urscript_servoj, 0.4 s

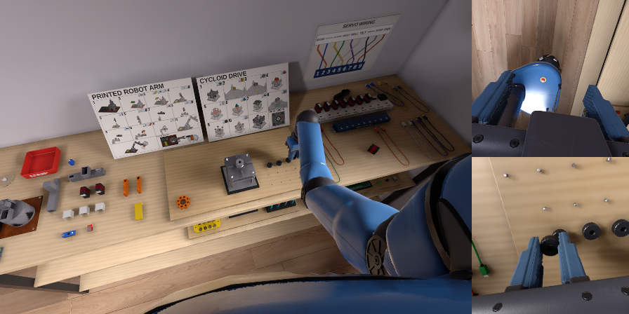R joints 21 29 56 0 -85 -24, 566 -403 923, 0 0 -100, -5 100 0, 24. L joints 86 -2 115 0 -113 0, 102 548 1012, 0 1 -100, 100 -8 0, 94. Torso joints 845. Base. Head -15 57. Camera 98 -18 1758, 53 -14 -84, -26 -97 0
servoj([0.3679, 0.5061, 0.9823, 0.0012, -1.4913, -0.4178]) # right
rq_move(191) # right
servoj([1.5042, -0.0347, 2.0083, 0.0005, -1.9666, -0.0084]) # left
rq_move(0) # left
set_torso([0.845])
set_base([0.000, 0.000, 0.0000])
set_head([-0.2586, 0.9928])

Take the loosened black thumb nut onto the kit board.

servoj([0.4175, 0.6341, 0.6467, 0.0026, -1.2822, -0.0038]) # right
rq_move(255) # right
servoj([1.5056, -0.0332, 2.0056, 0.0005, -1.9657, -0.0097]) # left
set_base([0.000, 0.000, 0.0001])
